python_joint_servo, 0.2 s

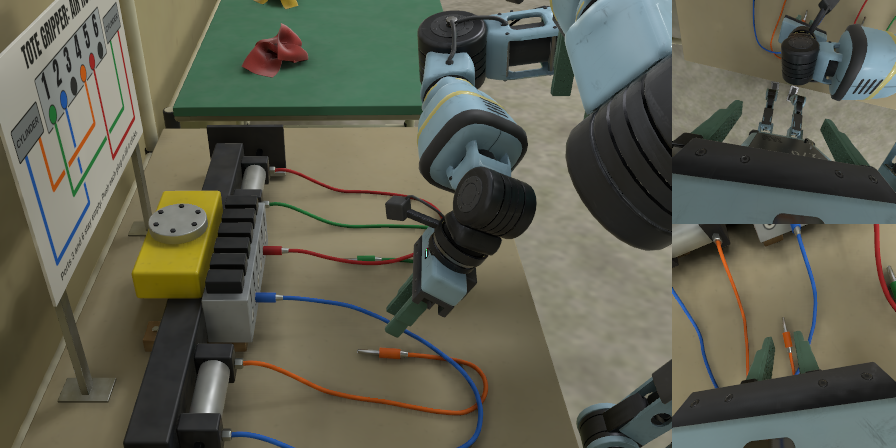R joints 111 5 -101 103 -127 88 -73, 480 42 73, 50 -5 -87, -9 -100 0, 28. L joints 142 23 -70 116 125 -104 101, 309 66 377, 0 0 -100, 0 -100 0, 110. Torso joints 413. Camera 537 752 713, 2 -82 -57, -100 -2 -2
right.servo_j([1.933, 0.087, -1.759, 1.793, -2.211, 1.544, -1.277])
right.gripper.move(0.028)
left.servo_j([2.471, 0.407, -1.222, 2.021, 2.188, -1.823, 1.769])
left.gripper.move(0.110)
torso.move(0.413)

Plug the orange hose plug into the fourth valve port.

right.servo_j([1.895, 0.082, -1.796, 1.764, -2.255, 1.509, -1.270])
left.servo_j([2.470, 0.407, -1.222, 2.020, 2.188, -1.824, 1.768])
